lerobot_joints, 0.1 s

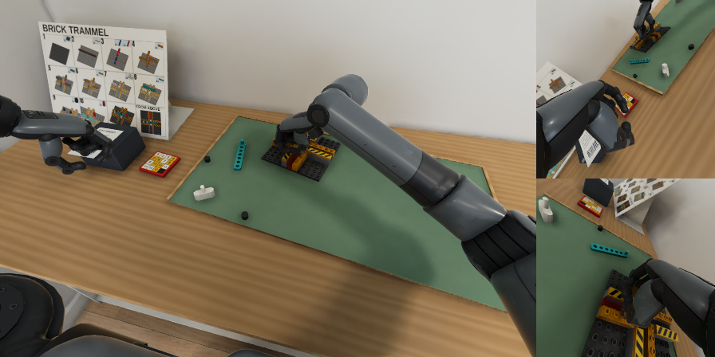R joints 62 26 -49 88 66 -68 -1, 615 80 37, 0 1 -100, 45 89 1, 0, tips 16 41 106, 24 49 107, 6 44 67, -13 40 59. L joints 60 143 -69 128 142 -44 -38, 379 458 124, 0 0 -100, -90 44 0, 7, tips 17 -30 108, 25 -63 109, 6 -43 75, -13 -40 66. Torso joints 503. Base. Camera 126 19 458, 66 16 -73, 24 -97 0
{"right_j1.pos": 62.3, "right_j2.pos": 26.3, "right_j3.pos": -49.0, "right_j4.pos": 87.9, "right_j5.pos": 66.0, "right_j6.pos": -68.3, "right_j7.pos": -0.7, "right_grip.pos": 0, "right_thumb_x.pos": 16.2, "right_thumb_y.pos": 41.1, "right_thumb_z.pos": 105.6, "right_index_x.pos": 24.1, "right_index_y.pos": 48.8, "right_index_z.pos": 107.2, "right_middle_x.pos": 5.6, "right_middle_y.pos": 43.5, "right_middle_z.pos": 67.2, "right_ring_x.pos": -13.3, "right_ring_y.pos": 40.3, "right_ring_z.pos": 59.2, "left_j1.pos": 60.1, "left_j2.pos": 143.3, "left_j3.pos": -69.1, "left_j4.pos": 128.2, "left_j5.pos": 141.7, "left_j6.pos": -44.0, "left_j7.pos": -38.4, "left_grip.pos": 7, "left_thumb_x.pos": 17.3, "left_thumb_y.pos": -29.6, "left_thumb_z.pos": 107.6, "left_index_x.pos": 25.4, "left_index_y.pos": -62.6, "left_index_z.pos": 109.1, "left_middle_x.pos": 5.6, "left_middle_y.pos": -43.4, "left_middle_z.pos": 74.9, "left_ring_x.pos": -13.1, "left_ring_y.pos": -40.1, "left_ring_z.pos": 66.5, "t1.pos": 503.2, "forward.pos": 0.0, "left.pos": 0.0, "turn_left.pos": 0.0}

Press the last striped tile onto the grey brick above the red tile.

{"right_j1.pos": 62.9, "right_j2.pos": 26.3, "right_j3.pos": -48.7, "right_j4.pos": 89.9, "right_j5.pos": 64.7, "right_j6.pos": -69.5, "right_j7.pos": 2.9, "right_grip.pos": 0, "right_thumb_x.pos": 17.2, "right_thumb_y.pos": 30.1, "right_thumb_z.pos": 107.6, "right_index_x.pos": 25.1, "right_index_y.pos": 61.8, "right_index_z.pos": 109.2, "right_middle_x.pos": 5.6, "right_middle_y.pos": 43.5, "right_middle_z.pos": 73.2, "right_ring_x.pos": -13.3, "right_ring_y.pos": 40.3, "right_ring_z.pos": 66.2, "left_j1.pos": 60.2, "left_j2.pos": 143.5, "left_j3.pos": -69.1, "left_j4.pos": 128.3, "left_j5.pos": 141.9, "left_j6.pos": -44.1, "left_j7.pos": -38.5, "left_grip.pos": 7, "left_thumb_x.pos": 17.4, "left_thumb_y.pos": -29.4, "left_thumb_z.pos": 107.6, "left_index_x.pos": 25.2, "left_index_y.pos": -62.7, "left_index_z.pos": 109.0, "left_middle_x.pos": 5.6, "left_middle_y.pos": -43.5, "left_middle_z.pos": 75.0, "left_ring_x.pos": -13.2, "left_ring_y.pos": -40.2, "left_ring_z.pos": 66.2, "t1.pos": 503.0, "forward.pos": 0.0, "left.pos": 0.0, "turn_left.pos": 0.0}
